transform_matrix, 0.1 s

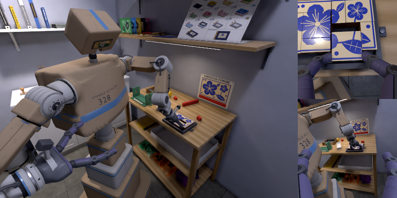R 263 -321 335, 20 98 -7, 95 -21 -24, 126, tips 0 -74 146, 0 74 147. L 425 227 31, 28 49 -83, 87 -50 0, 48, tips 0 32 145, 0 -33 146. Base. Camera 535 -560 634, -33 82 -46, 93 37 -1
right matrix: 0.254 0.946 0.204 0.263 0.015 -0.215 0.977 -0.321 0.967 -0.245 -0.069 0.335; gripper: 0.126; thumb: 0.000 -0.074 0.146; index: 0.000 0.074 0.147
left matrix: 0.409 0.868 0.280 0.425 0.719 -0.496 0.488 0.227 0.562 0.002 -0.827 0.031; gripper: 0.048; thumb: 0.000 0.032 0.145; index: 0.000 -0.033 0.146
base: 0.000 0.000 0.000

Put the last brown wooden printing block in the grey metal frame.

right matrix: 0.256 0.945 0.204 0.263 0.015 -0.214 0.977 -0.321 0.967 -0.247 -0.069 0.335
left matrix: 0.410 0.868 0.280 0.425 0.719 -0.496 0.487 0.226 0.562 0.002 -0.827 0.031; gripper: 0.039; index: 0.000 -0.032 0.146
